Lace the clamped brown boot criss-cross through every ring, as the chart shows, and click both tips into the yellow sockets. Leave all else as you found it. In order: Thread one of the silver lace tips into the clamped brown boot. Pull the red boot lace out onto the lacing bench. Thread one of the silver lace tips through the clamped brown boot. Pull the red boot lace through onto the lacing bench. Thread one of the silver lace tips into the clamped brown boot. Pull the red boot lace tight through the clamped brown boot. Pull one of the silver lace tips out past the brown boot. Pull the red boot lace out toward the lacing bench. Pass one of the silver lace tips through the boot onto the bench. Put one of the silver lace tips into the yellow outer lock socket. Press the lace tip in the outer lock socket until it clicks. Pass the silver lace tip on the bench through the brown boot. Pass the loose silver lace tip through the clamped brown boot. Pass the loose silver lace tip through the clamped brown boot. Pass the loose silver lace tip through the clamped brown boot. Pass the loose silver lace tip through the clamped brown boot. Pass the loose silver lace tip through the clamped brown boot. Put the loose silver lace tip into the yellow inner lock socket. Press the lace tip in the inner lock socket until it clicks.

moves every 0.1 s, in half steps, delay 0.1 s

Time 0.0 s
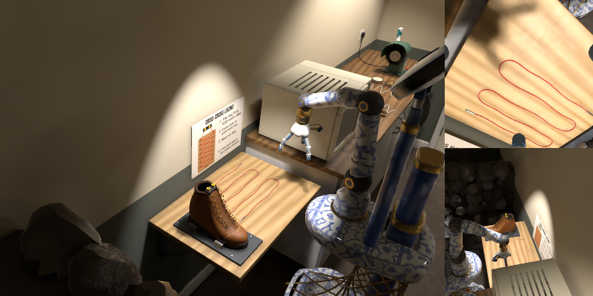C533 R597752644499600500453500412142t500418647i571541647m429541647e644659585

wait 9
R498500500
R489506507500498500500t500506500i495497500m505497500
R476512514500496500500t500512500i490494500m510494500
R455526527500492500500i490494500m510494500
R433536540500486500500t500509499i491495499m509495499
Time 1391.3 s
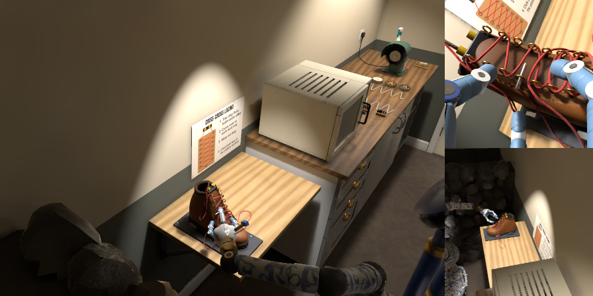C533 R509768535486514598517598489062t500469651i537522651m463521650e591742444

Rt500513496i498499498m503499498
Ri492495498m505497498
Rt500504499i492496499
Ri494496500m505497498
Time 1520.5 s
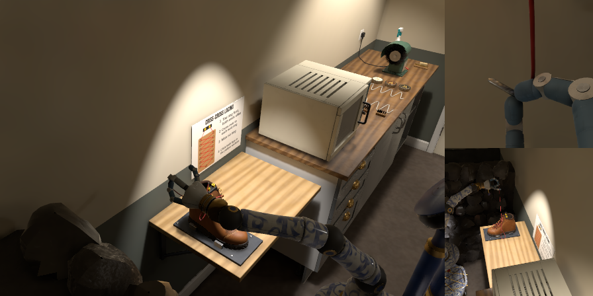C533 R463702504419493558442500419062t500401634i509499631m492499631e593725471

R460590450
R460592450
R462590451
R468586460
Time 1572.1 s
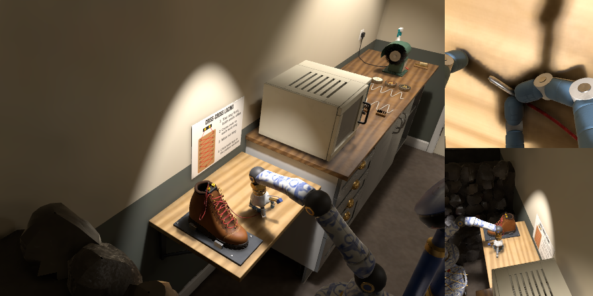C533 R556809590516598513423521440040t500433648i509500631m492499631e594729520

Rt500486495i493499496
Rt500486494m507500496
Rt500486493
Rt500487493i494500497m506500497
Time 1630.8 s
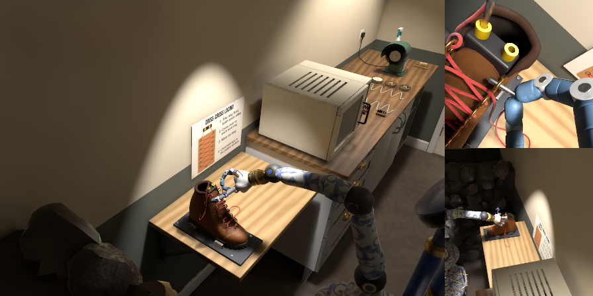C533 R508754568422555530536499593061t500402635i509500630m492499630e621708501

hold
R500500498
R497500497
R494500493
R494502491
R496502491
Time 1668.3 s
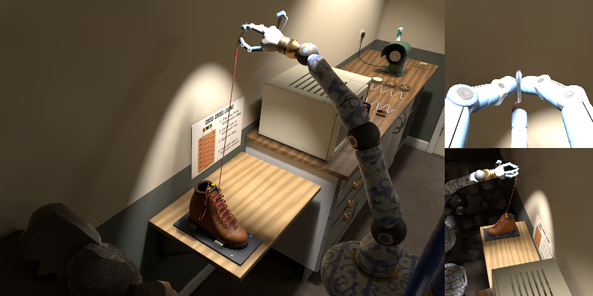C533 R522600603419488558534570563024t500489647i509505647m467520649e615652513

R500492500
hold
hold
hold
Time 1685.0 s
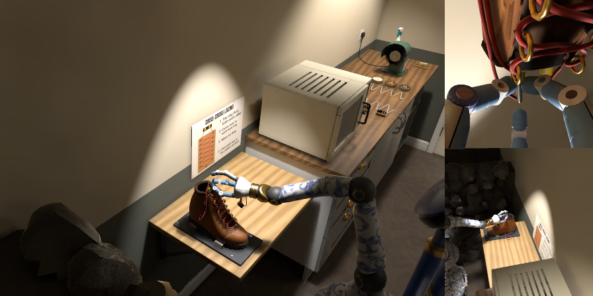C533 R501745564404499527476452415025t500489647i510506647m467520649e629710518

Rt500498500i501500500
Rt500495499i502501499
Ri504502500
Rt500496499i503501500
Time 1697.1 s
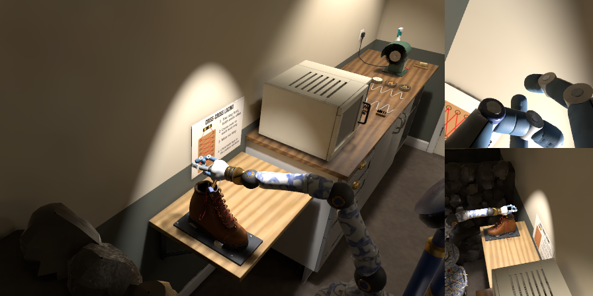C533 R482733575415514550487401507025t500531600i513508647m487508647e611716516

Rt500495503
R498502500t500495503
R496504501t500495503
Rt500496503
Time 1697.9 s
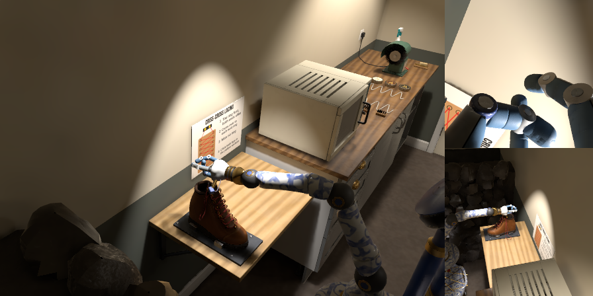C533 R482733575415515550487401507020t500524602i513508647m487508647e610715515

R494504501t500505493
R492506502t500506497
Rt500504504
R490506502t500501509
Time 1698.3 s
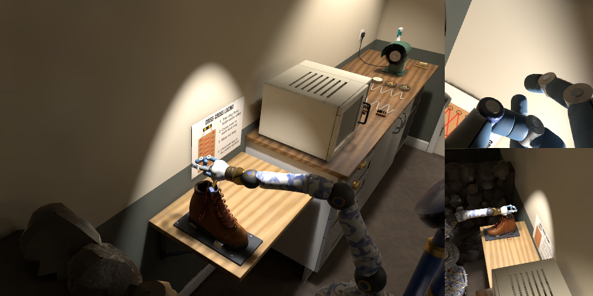C533 R482733575415515550487401508025t500530593i513508647m487508647e611715515

Rt500496511
Rt500496504
Rt500495503
Rt500495503
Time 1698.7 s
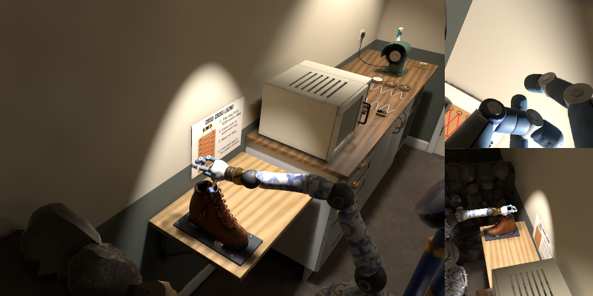C533 R482734575415516550486401508024t500530602i513508647m487508647e610715515

R492502502t500495503
R492496502503502503500t500496503
R492490502t500497501
R494482501503502505500
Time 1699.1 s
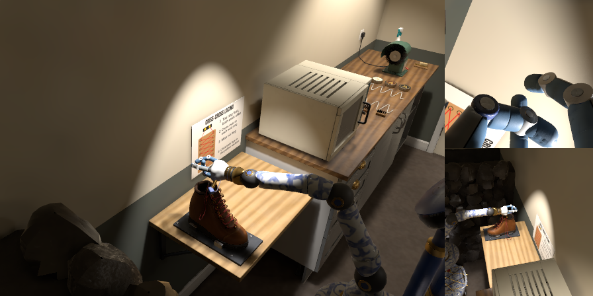C533 R481733575415516550486401508021t500525603i513508647m487508647e610715514

R496472501
R499466502
R501462498
R511460493500500502500
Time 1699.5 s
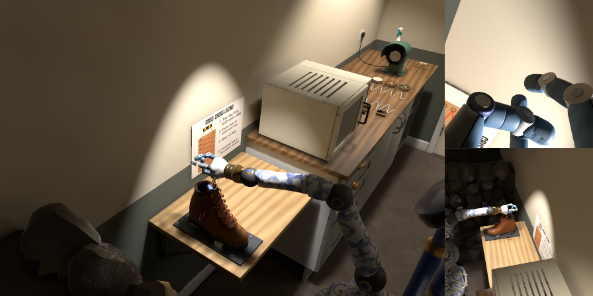C533 R481729576415514551488401507020t500523604i513508647m487508647e609715513

R525464486
R550474476
R570486467
R582492463
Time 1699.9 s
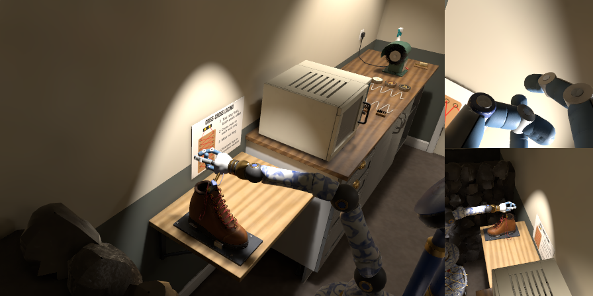C533 R486722573415513551489401507020t500523604i513508647m487508647e614712509

R585494460500500500500
R585494460
R585494460
R580496463
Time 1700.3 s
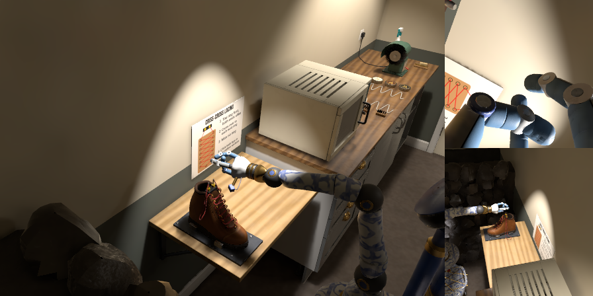C533 R503720565415512551490401506020t500523604i513508647m487508647e631705500

R570496467
R550498478
R532500488
hold
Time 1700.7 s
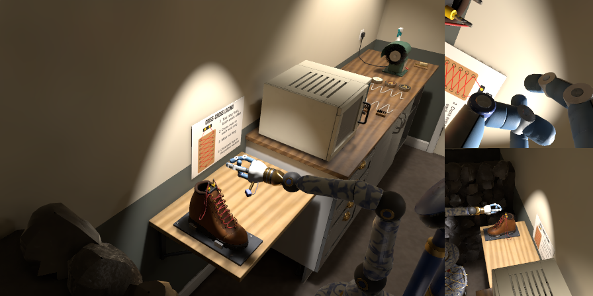C533 R517719558415512551490401506020t500523604i513508647m487508647e642702489

R506500501
hold
R500500500
Rt500499502i501501500m499500500
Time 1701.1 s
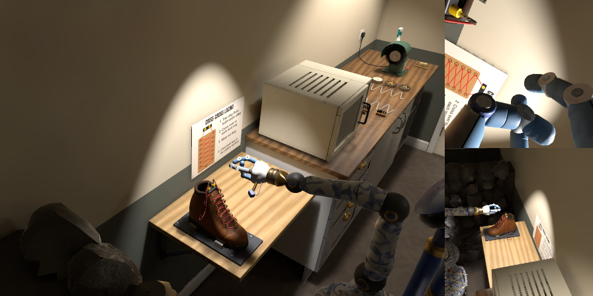C533 R519719557415512551489401506020t500523604i513508647m487508647e644702488

Rt500488520i511507504m489506504
Rt500459541i531518506m469518506
Rt500415543i548528502m452528502
Rt500410525i548527497m452528497
Rt500439506i533519494m467519494
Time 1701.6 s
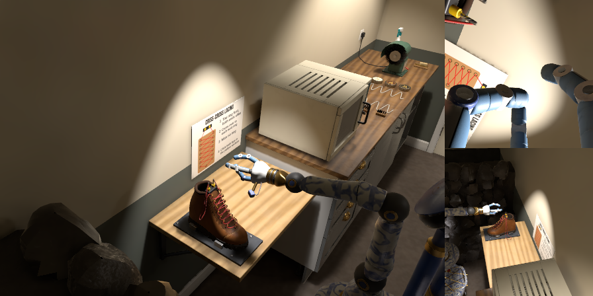C533 R519719557415512551489401506051t500487643i538522653m462522653e644702488

Rt500469495
Rt500487496m494503497
hold
Rt500495498
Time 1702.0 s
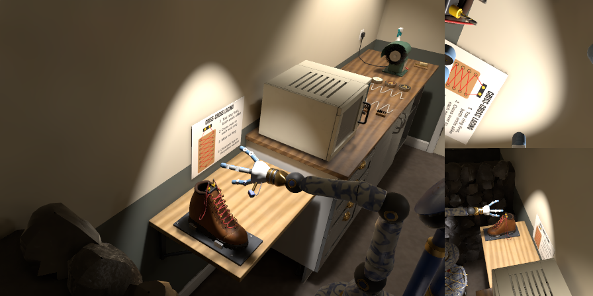C533 R519719557415512551489401506142t500422648i570541647m430541647e644702488

Rt500499499
hold
hold
hold
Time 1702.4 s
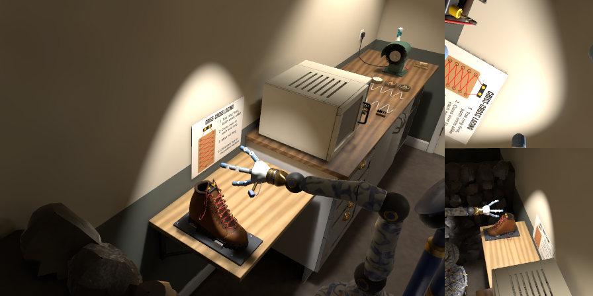C533 R519719557415512551489401506142t500418646i571541647m429541647e644702488

hold
hold
hold
hold
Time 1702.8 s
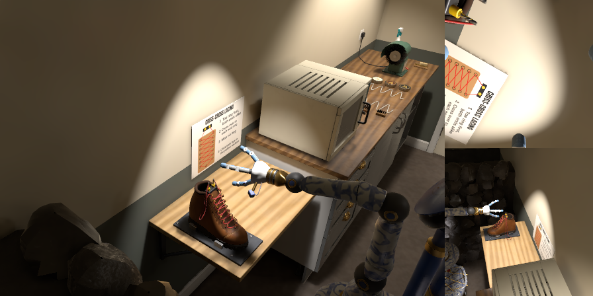C533 R519719557415512551489401506142t500418646i571541647m429541647e644702488

hold
hold
hold
hold
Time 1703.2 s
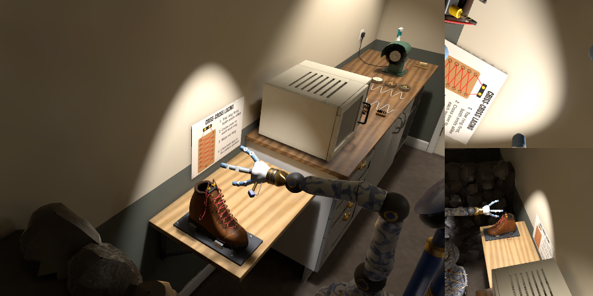C533 R519719557415512551489401506142t500418646i571541647m429541647e644702488

done
